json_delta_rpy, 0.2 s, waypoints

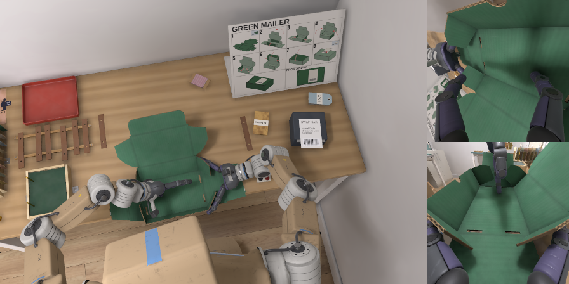R 368 -95 25, -4 95 -32, 100 4 0, 126, tips 0 -102 127, 0 102 128. L 366 -6 59, 15 -59 -79, -3 80 -60, 120, tips 0 69 146, 0 -68 147. Base. Camera 9 -77 1438, 34 -7 -94, -18 -98 0

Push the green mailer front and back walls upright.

{"right": {"position": {"x": 0.0, "y": 7.3, "z": -1.3}, "rotation": {"roll": 0.0, "pitch": 0.0, "yaw": -0.3}, "thumb": {"thumb_x": 0.0, "thumb_y": 0.6, "thumb_z": 0.4}, "index": {"index_x": 0.0, "index_y": -0.6, "index_z": 0.0}}, "left": {"position": {"x": -1.0, "y": 1.1, "z": -5.3}, "rotation": {"roll": -0.9, "pitch": 0.0, "yaw": -0.2}, "grip": 1.00, "thumb": {"thumb_x": 0.0, "thumb_y": 7.0, "thumb_z": -3.0}, "index": {"index_x": 0.0, "index_y": 0.3, "index_z": 0.4}}}
